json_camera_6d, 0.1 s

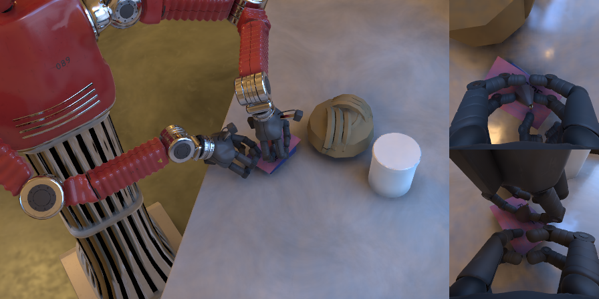R 85 12 1471, 84 11 53, 28 75 -60, 4, tips 0 -9 148, 18 11 108, -18 11 108, -18 -11 108. L 149 0 1477, 35 60 72, -15 79 -59, 3, tips 18 14 128, 18 -5 126, -18 -21 131, -18 23 131. Camera 1212, -9 -61 -79
{"right": {"position": [0.085, 0.012, 1.471], "rotation": [0.458, -0.658, -0.598, 0.282, 0.745, -0.604], "gripper": 0.004, "thumb": [0.000, -0.009, 0.148], "index": [0.018, 0.011, 0.108], "middle": [-0.018, 0.011, 0.108], "ring": [-0.018, -0.011, 0.108]}, "left": {"position": [0.149, 0.000, 1.477], "rotation": [0.923, -0.097, -0.373, -0.155, 0.794, -0.588], "gripper": 0.003, "thumb": [0.018, 0.014, 0.128], "index": [0.018, -0.005, 0.126], "middle": [-0.018, -0.021, 0.131], "ring": [-0.018, 0.023, 0.131]}}

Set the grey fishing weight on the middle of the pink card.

{"right": {"position": [0.085, 0.014, 1.473], "rotation": [0.462, -0.657, -0.596, 0.280, 0.745, -0.605], "gripper": 0.004, "thumb": [-0.001, -0.009, 0.148], "index": [0.018, 0.011, 0.108], "middle": [-0.018, 0.011, 0.108], "ring": [-0.018, -0.011, 0.108]}, "left": {"position": [0.149, 0.001, 1.477], "rotation": [0.923, -0.096, -0.373, -0.155, 0.793, -0.589], "gripper": 0.024, "thumb": [0.018, 0.023, 0.131], "index": [0.018, -0.021, 0.130], "middle": [-0.018, -0.022, 0.130], "ring": [-0.018, 0.023, 0.130]}}
